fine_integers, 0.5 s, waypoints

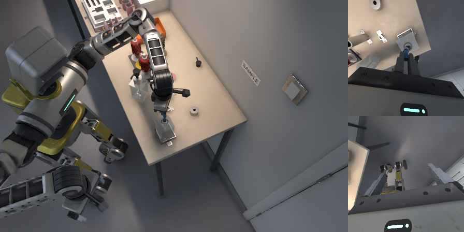R 366 -289 297, 0 0 -100, 0 -100 0, 110. L 447 133 213, 0 0 -100, 8 -100 0, 11. Base. Camera 657 -370 1120, -16 47 -87, 94 33 1
36560,-28936,29721,-31403,-1,1,11000,44676,13273,21321,-31364,-1329,-6,1098,0,0,0

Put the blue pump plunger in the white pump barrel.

36539,-28900,29717,-31401,-1,8,11000,44837,12571,21195,-31419,-1338,-68,864,-14,-3,1
